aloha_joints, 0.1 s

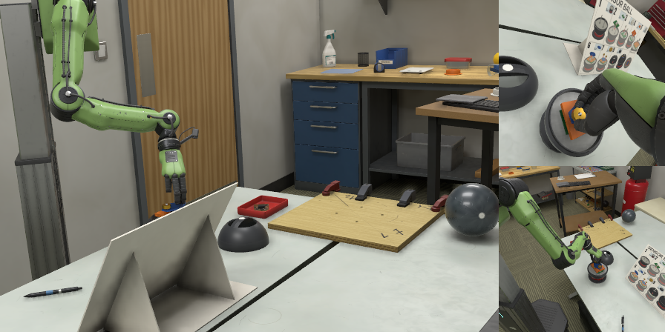R joints -15 34 93 -82 101, 307 -464 883, 0 6 -100, -5 -100 -6, 16, tips 12 30 124, 23 62 125, 7 61 125, -10 42 57. Torso joints 904. Base. Camera 133 -2298 1446, 20 95 -25, 97 -22 -5
[-0.263, 0.601, 1.625, -1.438, 1.757, 0.17, 0.012, 0.030, 0.124, 0.023, 0.062, 0.125, 0.007, 0.061, 0.125, -0.010, 0.042, 0.057, 0.904, 0.000, 0.000, 0.000]

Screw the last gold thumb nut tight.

[-0.260, 0.601, 1.621, -1.441, 1.763, 0.15, 0.012, 0.029, 0.124, 0.023, 0.063, 0.125, 0.006, 0.062, 0.125, -0.010, 0.041, 0.057, 0.904, 0.000, 0.000, 0.000]
